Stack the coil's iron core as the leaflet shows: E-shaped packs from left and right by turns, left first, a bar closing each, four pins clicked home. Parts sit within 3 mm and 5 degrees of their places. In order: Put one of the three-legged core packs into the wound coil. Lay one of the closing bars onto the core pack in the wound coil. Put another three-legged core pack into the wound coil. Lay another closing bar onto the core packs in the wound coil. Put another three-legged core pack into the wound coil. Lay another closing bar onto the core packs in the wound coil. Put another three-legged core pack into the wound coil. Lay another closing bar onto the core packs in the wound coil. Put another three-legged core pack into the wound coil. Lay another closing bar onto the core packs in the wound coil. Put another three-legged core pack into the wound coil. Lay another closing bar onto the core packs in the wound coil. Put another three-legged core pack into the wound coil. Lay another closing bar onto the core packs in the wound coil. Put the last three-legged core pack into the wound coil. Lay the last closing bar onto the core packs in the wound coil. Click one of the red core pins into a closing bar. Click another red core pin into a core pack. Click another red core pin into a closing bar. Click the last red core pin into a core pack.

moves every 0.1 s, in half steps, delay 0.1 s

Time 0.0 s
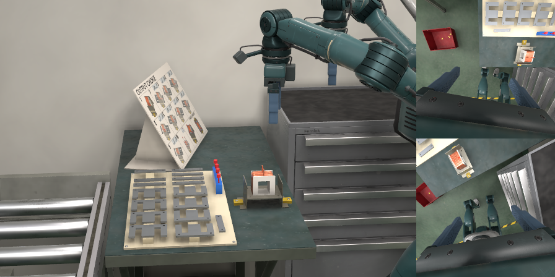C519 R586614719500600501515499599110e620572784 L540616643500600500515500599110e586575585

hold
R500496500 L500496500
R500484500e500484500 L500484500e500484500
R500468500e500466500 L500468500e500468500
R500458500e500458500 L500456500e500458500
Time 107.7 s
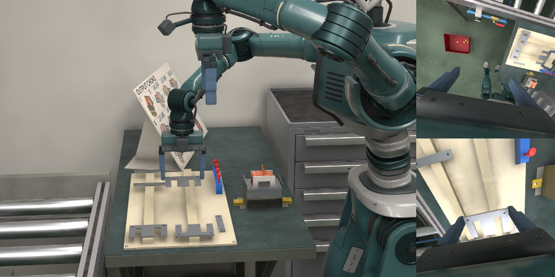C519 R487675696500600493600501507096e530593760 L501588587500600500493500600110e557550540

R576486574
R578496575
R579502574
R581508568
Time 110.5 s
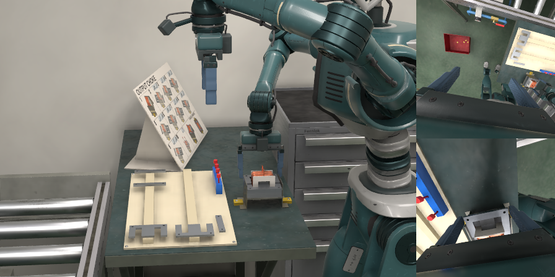C519 R537683714501600493600500507101e562595782 L501588587499600500493500600110e557550540

R500502526
R500506510
hold
hold
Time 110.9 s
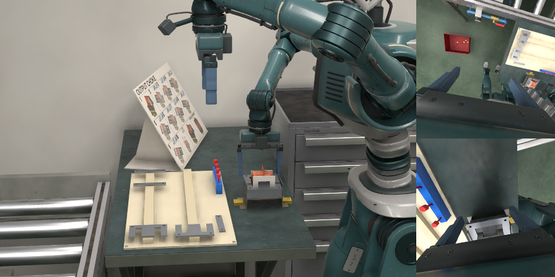C519 R537684719500600493600500507101e565594783 L501588587499600500493500600110e557550540

R500500500500500500490
hold
hold
hold
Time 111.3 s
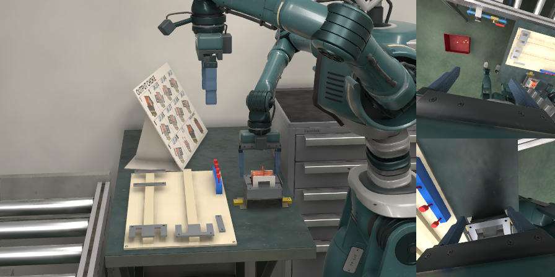C519 R537684719500600493600500507091e565594783 L501588587499600500493500600110e557550540

R501500498
R503500487
R502500476
R502500476
R502500481
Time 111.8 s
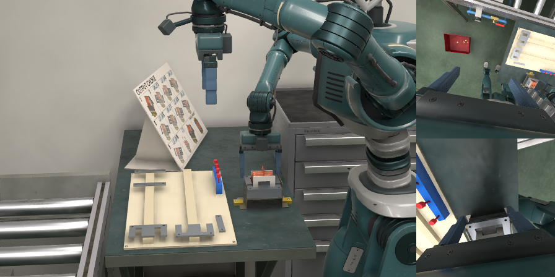C519 R537684715501600493600500507091e561595781 L501588587499600500493500600110e557550540

R500500490
hold
hold
hold
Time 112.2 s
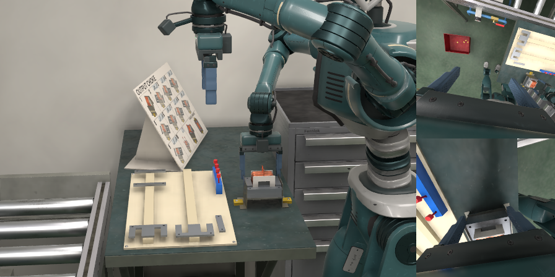C519 R538684714501600493600500507091e560596781 L501588587499600500493500600110e557550540

hold
R492492507
R482486516500500500513
R464484520
R443482516503500500500
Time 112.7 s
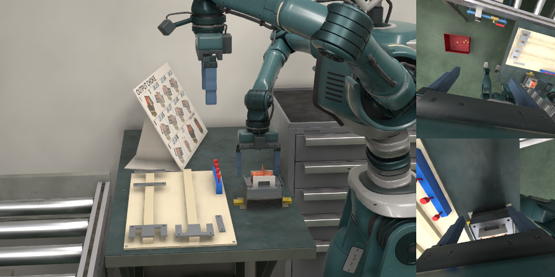C519 R533682716501600493600500507104e562594782 L501588587499600500493500600110e557550540

R423482513504500501500
R408486509504500501500e449490477
R403492506506500499500e440488472
R401494505507500501500
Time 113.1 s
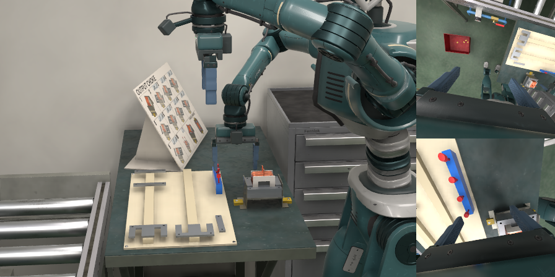C519 R514679718501600497600500507104e552592777 L501588587499600500493500600110e557550540

R402496504
R399498504503498503500
R401500505504498501500
R401502505506500502500
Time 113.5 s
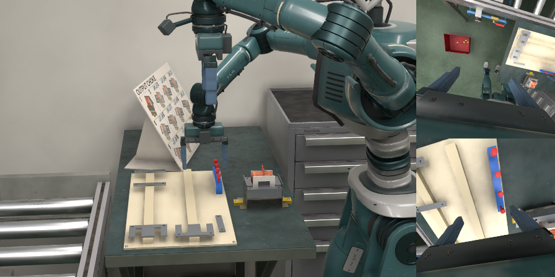C519 R492679719500600500600500508104e539593769 L501588587499600500493500600110e557550540

R401504505506500502500e444504448
R401506505506500502500e445502443
R403512506506500502500
R410518507506500502500
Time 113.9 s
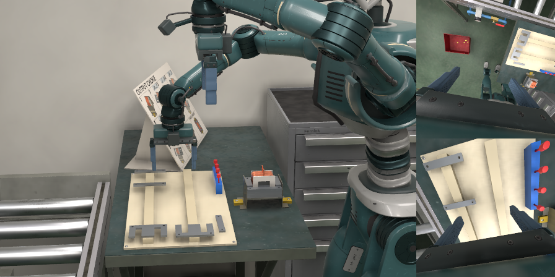C519 R470680720500600505600500508104e527594756 L501589587500600500493500600110e557550540

R427524505504500501500
R447530506
R468528505
R486522504
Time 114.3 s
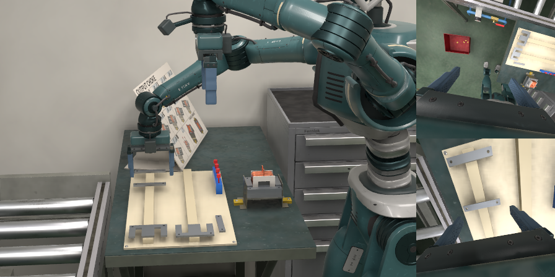C519 R457686721500600507600499508104e520600745 L501588587499600500493500600110e557550540

R496512502
R499504502502500501500
hold
hold
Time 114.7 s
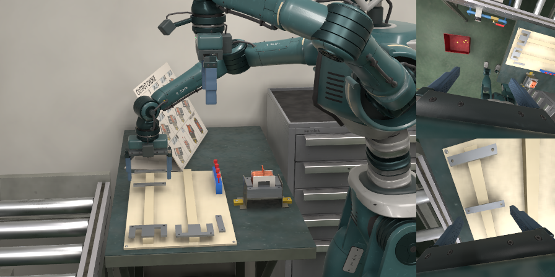C519 R457688721499600507600500508104e520601744 L501588587499600500493500600110e557550540

R500500500
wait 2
R500514497
R500528497500502500500
R501528498
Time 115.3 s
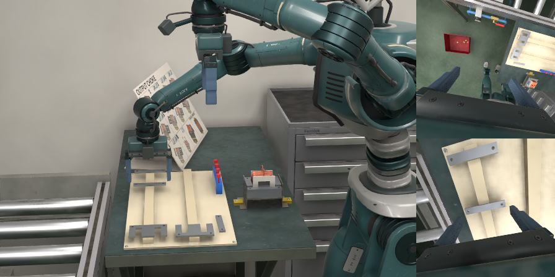C519 R457691721499600507600500508104e520603743 L501588587499600500493500600110e557550540

R500522500
R500514500
hold
hold
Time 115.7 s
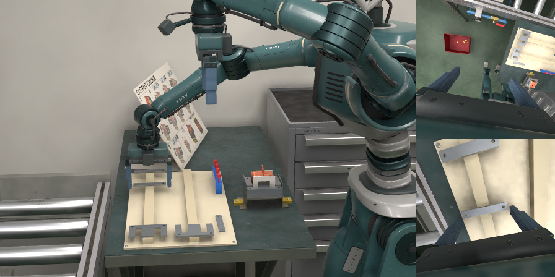C519 R457694721499600507600500507104e520605742 L501588587499600500493500600110e557550540

R500500500500500500460
R500500500500500500460
R500500500500500500460
R500500500500500500490
R501498498500500500490
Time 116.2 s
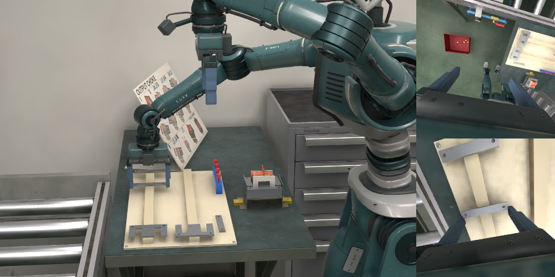C519 R457694721499600507600500507095e520605742 L501588587499600500493500600110e557550540

R505490497500500500490
R511480496
R527472486
R544468477
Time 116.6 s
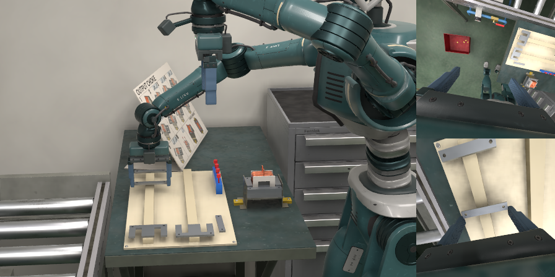C519 R459691720499600507600500507095e521602745 L501588587500600500493500600110e557550540

R563466469
R578468463498502499500
R587472459
R592478459
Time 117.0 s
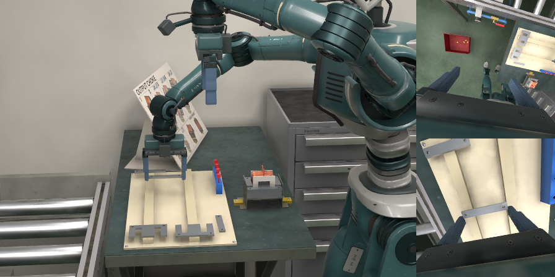C519 R474684713499600507600501506095e526595755 L501588587500600500493500600110e557550540

R592484459501502498500e517482524
R591488457e512484517
R590488454498502499500e505488507
R590490449498502499500e500496500
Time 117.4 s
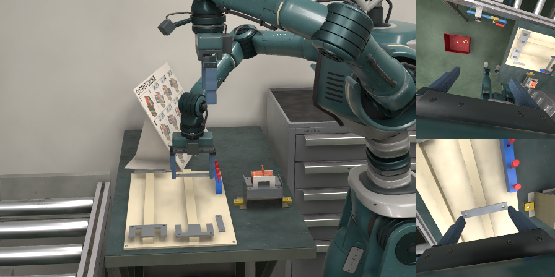C519 R494680703499600507600501505095e529592759 L501589587500600500493500600110e557550540

R585488442501502498500
R580490436501504498500
R575492435
R579498440498502499500
